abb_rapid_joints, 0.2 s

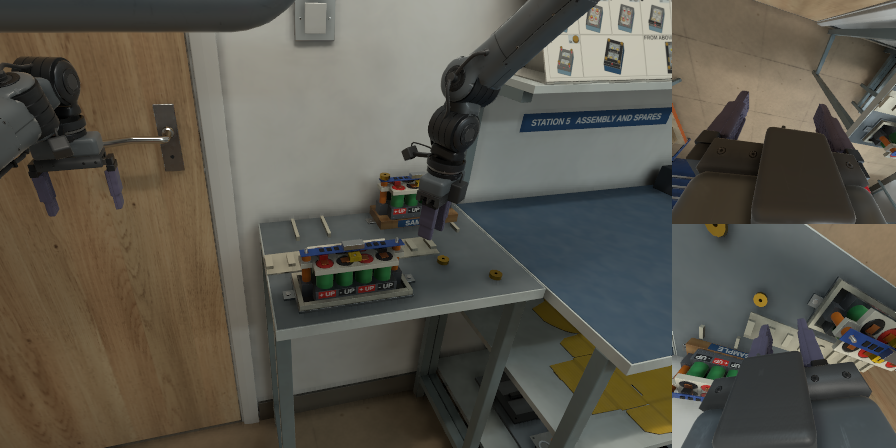R joints 50 82 -98 102 -40 -13 -108, 290 -485 99, 5 3 -100, -53 85 0, 38. L joints 1 -2 -13 106 -5 -107 18, 418 146 174, 0 0 -100, 0 -100 0, 94. Torso joints 582. Base. Camera -325 -77 507, 83 -27 -49, -30 -95 2
T_ROB_R: MoveAbsJ [50.0,81.7,-98.2,101.8,-40.4,-13.3,-108.3], vmax, fine, tool0;
T_ROB_R: g_MoveTo 37.9;
T_ROB_L: MoveAbsJ [0.6,-1.6,-12.9,106.0,-4.8,-107.0,17.6], vmax, fine, tool0;
T_ROB_L: g_MoveTo 94.0;
Set_torso [582.2];
Set_base [0.0,0.0,0.0];

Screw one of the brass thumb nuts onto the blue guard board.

T_ROB_R: MoveAbsJ [52.4,77.1,-103.6,91.3,-39.3,-8.6,-118.5], vmax, fine, tool0;
T_ROB_L: MoveAbsJ [0.6,-1.6,-12.9,106.1,-4.8,-107.1,17.5], vmax, fine, tool0;
Set_base [-0.2,-0.2,0.0];
